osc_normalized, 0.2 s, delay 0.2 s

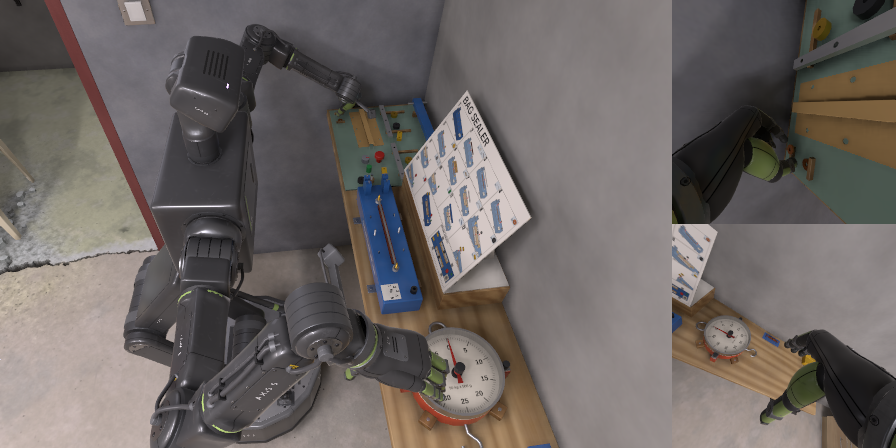R 342 -477 429, 0 0 -100, 100 0 0, 96, tips 15 -12 123, 21 106 124, 4 106 125, -13 107 122, -28 104 102. L 350 615 21, -38 27 -88, -57 -82 0, 14, tips 15 -27 125, 15 -67 125, 7 -43 74, -10 -41 66, -21 -39 59. Base. Camera 233 -730 1095, 5 62 -79, 100 -5 3

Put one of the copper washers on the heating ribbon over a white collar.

[0.000, 0.000, 0.000, 0.000, 0.000, 0.000, -1.00, 0.000, 0.000, 0.000, 0.000, 0.000, 0.000, 0.000, 0.000, 0.000, 0.000, 0.000, 0.000, 0.000, 0.000, 0.000, -0.003, 0.001, 0.000, 0.000, 0.000, 0.000, 0.71, 0.000, 0.000, 0.000, 0.000, 0.000, 0.000, 0.000, 0.000, 0.000, 0.000, 0.000, 0.000, 0.000, 0.000, 0.000, 0.000, 0.000, 0.000]
